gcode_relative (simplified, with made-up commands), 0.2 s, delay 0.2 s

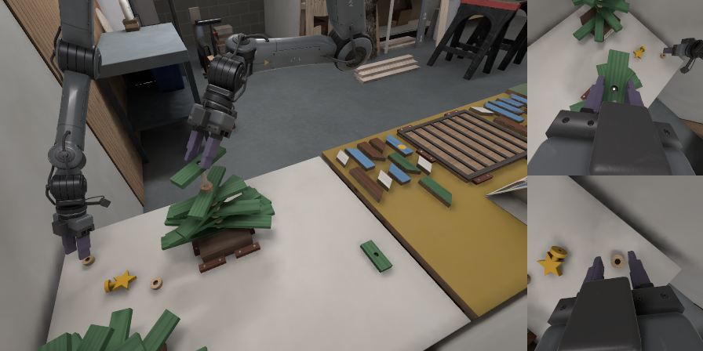R 464 -340 66, 50 -1 -87, -3 -100 0, 46. L 258 33 333, 67 -19 -72, -28 -96 0, 39. Base. Camera 610 333 696, -66 -26 -70, -31 95 -6

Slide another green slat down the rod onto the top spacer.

T1 G91 G1 X0.3 Y-0.8 Z-4.2 A0.0 B-1.8 C0.0 S45.7
T2 G91 G1 X-0.7 Y-0.4 Z-6.2 A0.0 B0.0 C-0.5 S29.5
